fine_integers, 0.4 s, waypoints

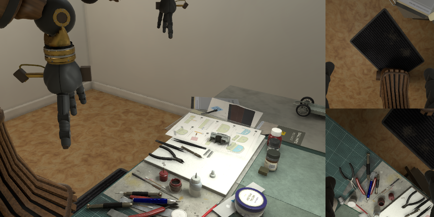R 330 -461 942, 0 0 -100, 0 100 0, 126, tips 0 -76 145, 23 102 129, 0 74 147, -23 102 129. L 696 237 1023, 0 0 -100, 0 -100 0, 126, tips 0 76 145, 23 -102 129, 0 -74 147, -23 -102 129. Camera 431 -1039 1239, 17 89 -42, 98 -19 2
33014,-46059,94230,-45,-31394,-26,12610,0,-7563,14499,2303,10203,12933,0,7365,14673,-2303,10202,12934,69607,23691,102300,31408,-36,45,12610,0,7552,14500,2303,-10231,12932,0,-7409,14653,-2303,-10231,12932

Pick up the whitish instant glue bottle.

33072,-46025,84765,-37,-31393,-28,12610,0,-7528,14510,2303,10215,12891,0,7360,14675,-2303,10215,12891,69635,23716,92870,31410,-22,46,12610,0,7575,14485,2303,-10240,12923,0,-7409,14653,-2303,-10240,12923
